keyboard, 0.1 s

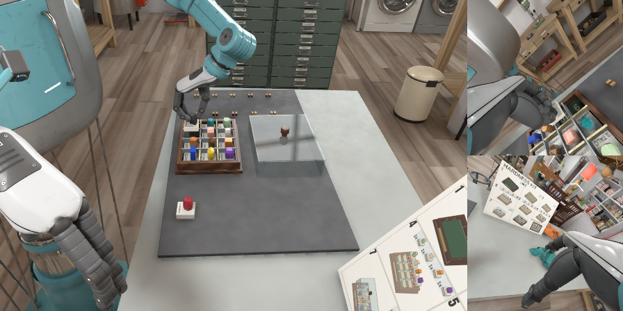R -151 290 207, 0 100 0, 86 0 -52, 96, tips 15 -12 123, 21 106 124, 4 106 125. L -92 482 786, 0 100 0, 100 0 6, 12, tips 15 -34 124, 21 -61 125, 4 -60 125. Base. Camera 584, 2 62 79, 100 -2 0

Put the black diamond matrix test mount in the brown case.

L> f4 k1 x12
